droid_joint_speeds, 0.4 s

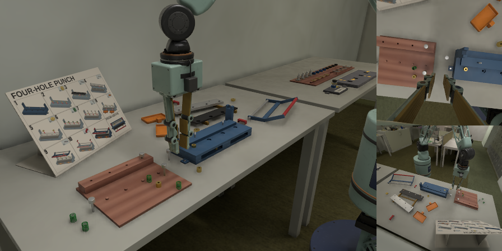R joints 37 39 99 0 42 55, 665 -472 99, -1 0 -100, -100 2 1, 29. Torso joints 37. Base. Camera 1210 102 486, -66 -65 -39, -70 71 0

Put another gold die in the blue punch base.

[-0.21, 0.21, -0.37, 0.01, 0.17, 0.17, 0.83, 0.000, 0.000, 0.000, 0.000]
